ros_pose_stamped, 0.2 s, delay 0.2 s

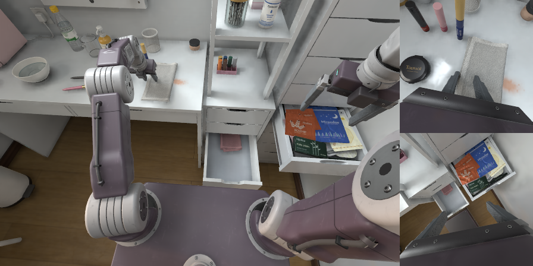R 323 -310 1004, 17 -6 -98, -34 -94 0, 110. L 672 294 774, 44 0 -90, 0 -100 -1, 40. Camera 10 5 1375, 52 4 -85, 7 -100 0
right_pose: {position: {x: 0.3235, y: -0.3101, z: 1.0045}, orientation: {x: 0.981, y: -0.173, z: 0.087, w: 0.014}}
right_gripper: {position: 0.1100}
left_pose: {position: {x: 0.6717, y: 0.2939, z: 0.7745}, orientation: {x: -0.975, y: 0.001, z: -0.223, w: 0.003}}
left_gripper: {position: 0.0404}

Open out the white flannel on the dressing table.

right_pose: {position: {x: 0.3237, y: -0.3103, z: 1.0043}, orientation: {x: 0.981, y: -0.173, z: 0.087, w: 0.013}}
left_pose: {position: {x: 0.6716, y: 0.2905, z: 0.7712}, orientation: {x: -0.975, y: 0.001, z: -0.223, w: 0.000}}
left_gripper: {position: 0.0205}
